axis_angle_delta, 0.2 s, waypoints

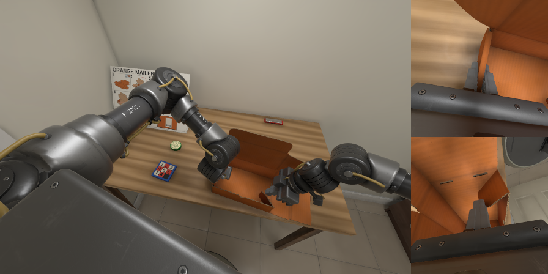R 457 -59 72, -2 39 -92, -99 -12 -3, 0. L 474 150 44, 49 5 -87, 12 -99 0, 9. Base. Head 27 49. Camera 120 36 688, 58 29 -76, 45 -89 0

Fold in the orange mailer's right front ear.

right position: 3.1 -3.9 2.2; rotation: 0.68 -0.73 0.09 11.0
left position: 0.0 0.0 -0.1; rotation: 0.67 -0.07 0.74 0.4; gripper: 0.7
base: 0.0 0.0 0.0
